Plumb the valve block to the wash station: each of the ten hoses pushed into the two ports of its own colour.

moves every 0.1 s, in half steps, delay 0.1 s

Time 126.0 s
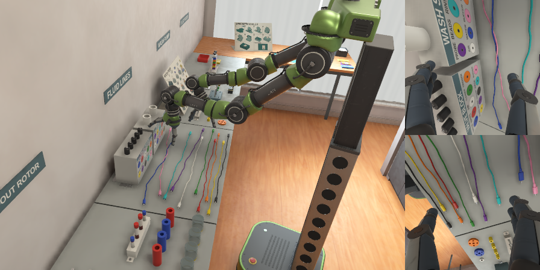C532 R515731645500600500410500543126t500425646i512574647m488574647e581647640 L464725599457588521579548462126t500575645i512426647m488426647e553663557

R506496501 L503498500
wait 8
R506498498
hold
hold
hold
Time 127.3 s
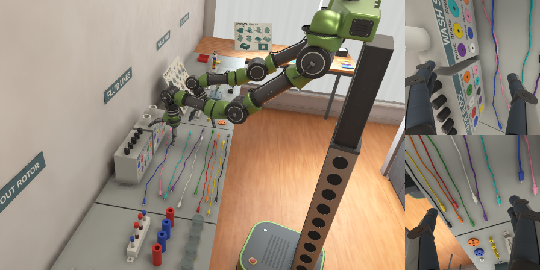C532 R515731645500600500410500543126t500425646i512574647m488574647e581647640 L464725599457588521579548462126t500575645i512426647m488426647e552663557

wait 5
R506498498t500501500i500499500m500499500 L503496500t500499500i500501500m500501500
R507508489498492507500t500509500i500491500m500491500 L501490502501506504500t500491500i500509500m500509500
R509524475494482512500t500512500i500488500m500488500 L500480503503514510500t500488500i500512500m500512500
R518548452488462527500t500511500i500489500m500489500 L500460500505530522500t500489500i500511500m500511500
R529566434484442541500t500510499i500490499m500490499 L505442496506546531500t500489500i500511500m500511500
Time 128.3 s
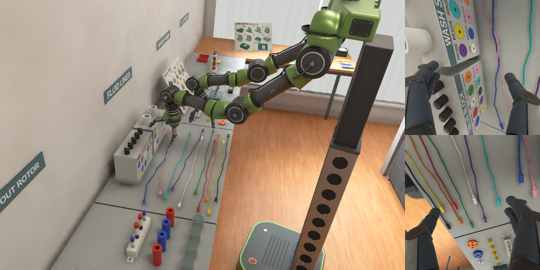C532 R515732644498600499408499540115t500433646i512565647m488565647e583649640 L463724599456587522578549460116t500567646i512434647m488434647e553663556

R547568434483426552500t500511500i500489500m500489500 L516426482503560539500t500489500i500511500m500511500
R566554448486416560500t500511500i500489500m500489500 L534420465498568542500t500489500i500511500m500511500
R585524481493410562500t500512500i500488500m500488500 L555424444489570544500t500489500i500511500m500511500
R601496514500410561500t500511497i500489496m500489496 L574430423481570543500t500489497i500511496m500511496
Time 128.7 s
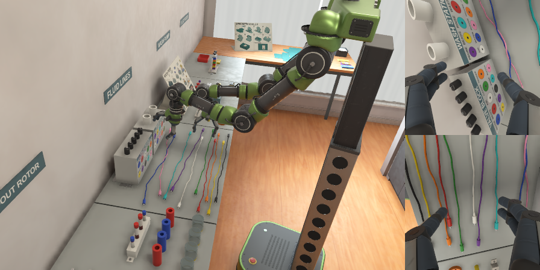C532 R520742634476596486403477508089t500446646i512553647m488553647e601668635 L465714598450578538554562443090t500554646i512447647m488447647e562671551

R612464551512418557500t500511492i500489491m500489491 L589442406474564538500t500489493i500511492m500511492
R618442577521428549500t500513486i500487485m500487485 L597452397471558534500t500488487i500513486m500513486
R617426593528442542500t500512487i500488488m500488488 L602464393470548526500t500488486i500512487m500512487
R615420603532452531500t500511491i500489492m500489492 L600474395468540521500t500489490i500511491m500511491
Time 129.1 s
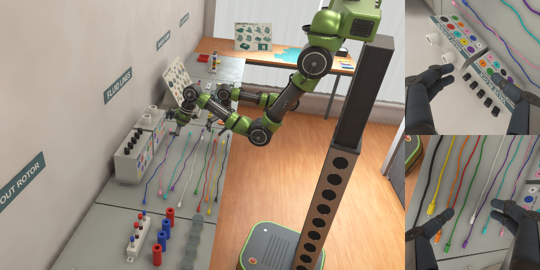C532 R535740639457586473421450465058t500461639i512537638m488537638e631683633 L477704585449571548515562423060t500540639i512463639m488463639e579681542

R612418605534464524500t500510496i500490497m500490497 L597480397468534515500t500489495i500510496m500510496
R609416608536470517500t500509499i500490499m500490499 L594484402467530511500t500490498i500511499m500511499
R609416605538478513500i500495500m500495500 L592486407469526506500t500493500i500505500m500505500
R611416604539484507500t500508496i500495498m500495498 L591486412471522505500t500493497i500505498m500505498
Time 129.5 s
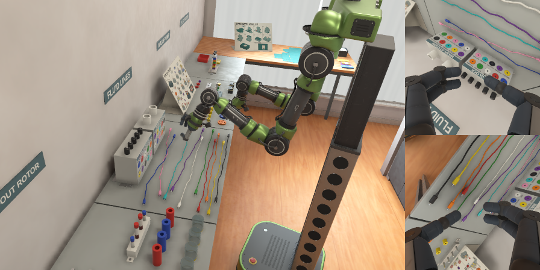C532 R553727655450583477440447440032t500474630i512524631m488524631e651687631 L492701569452574546493549413033t500526629i512476630m488476630e595686534

R615416600538490503500t500503500i500497500m500497500 L592486414470518504500t500497500i500503500m500503500
R618416597538494500500t500505498i500496499m500496499 L592488417470516501500t500496500i500504500m500504500
R620416593537498496500t500512493i500490496m500490496 L592488417472516500500i500504501m500504501
R624416588538500493500t500502500i500498500m500498500 L589488419472514497500t500491496i500507498m500507498
